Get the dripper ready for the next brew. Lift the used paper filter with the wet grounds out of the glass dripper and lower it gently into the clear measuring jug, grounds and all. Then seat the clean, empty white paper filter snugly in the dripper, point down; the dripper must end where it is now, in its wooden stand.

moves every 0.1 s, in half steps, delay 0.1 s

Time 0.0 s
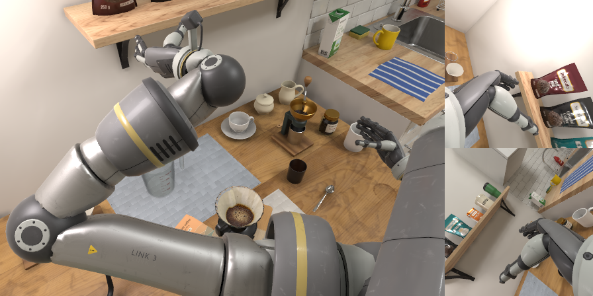C546 R591627390410487542542507591081t513490603i518589604m503590605r489590602l476588586e648689304 L475564387493491599592461503081t513510603i518411604m503411605r489410602l476412586e444594304

hold
Lm500501500
Li498500500m500516499r500509501l500502501
Li497500500m500537488r500536496l502520506
Li496500500m501548468r502554473l505545497
Li497500500m502537463r502546457l506552474
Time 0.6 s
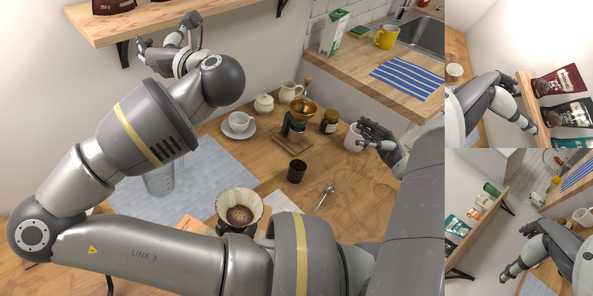C546 R591627390410487542542507591081t513490603i518589604m503590605r489590602l476588586e648689304 L475564387493491599592461503069t513510603i515411604m504446594r489445598l478433591e444594304

Li498500500m502517472r502522461l504535460
Lr501504479
L500500500m500502494l500501486
Lm500500496r500500498l501500498
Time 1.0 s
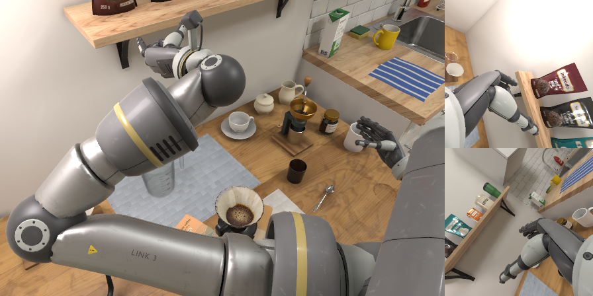C546 R591627390410487542542507591081t513490603i518589604m503590605r489590602l476588586e648689304 L475564387493491599592461503061t513511603i513411604m505463566r492467559l482468553e444594304

Lr500499497l500499498
L500506502498502498500
L503514506495502495500r500500498
L506524509492504491500r500500499l500500499e500498498
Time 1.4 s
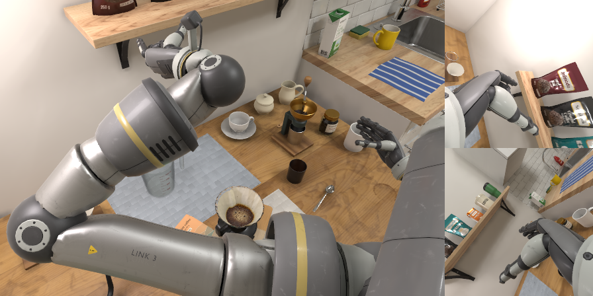C546 R590627390410487542542507591081t513490603i518589604m503590605r489590602l476588586e648689304 L475566388494493600591459503061t513511603i513411604m505463563r492466556l482467551e444594305

L508532513490506487500e500500498
L510540513485508484500e500500498
L511550516483510481500e500502498
L514558514480510477500e498504498
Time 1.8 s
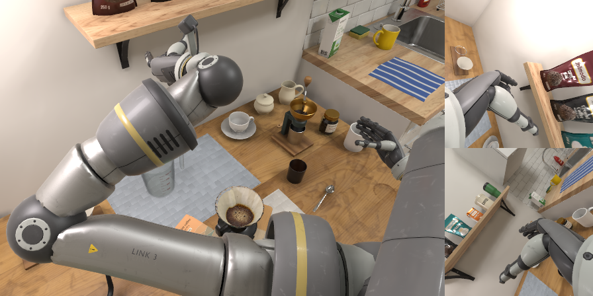C546 R591627391410487542542507591081t513490603i518589604m503590605r489590602l476588586e648689304 L477575391499503600586449502061t513511603i513411604m505463563r492466556l482467550e444594304

L520568511477510471500e498506500
L524576510474510466500e500504500
L528582508471510462500e500504498
L532584499469508459500e500504498
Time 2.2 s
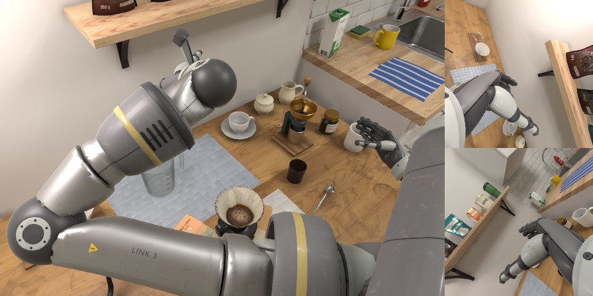C546 R591628391410487542542507591081t513490603i518589604m503590605r489590602l476588586e648689304 L483591393510521597572431508061t513511603i513411604m505463563r492466556l482467550e443595304

L537586492464506455500e498506500
L540588487461504450500e500504500
L545586478459500446500e497506496
L551580467458496444500e498508498
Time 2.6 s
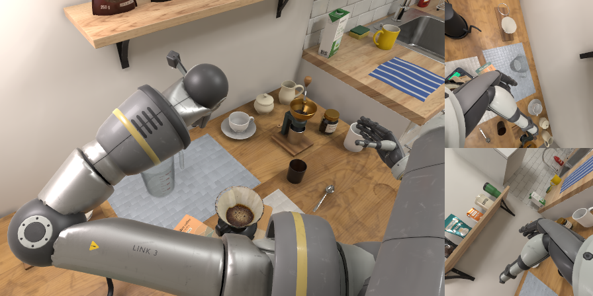C546 R591627391410487542542507591081t513490603i518589604m503590605r489590602l476588586e648689304 L492611390523540588542414528061t513511603i513411604m505463563r492466556l482467550e443596304

L557574462454492441500e498508500
L558566458451488437500
L562554455447484436500
L563540451445480436500
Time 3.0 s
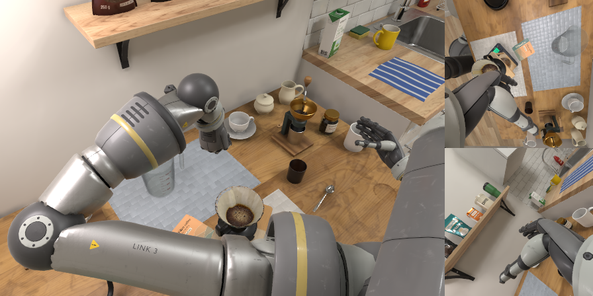C546 R591628391410487542542507591081t513490603i518589604m503590605r489590602l476588586e648689304 L505626380538555574498420560061t513511603i513411604m505463563r492466556l482467550e443598304

L563528451441476435500
L560514456439472435500e497510494
L555500463435470438500e498514500
L550488471433468438500e498512498
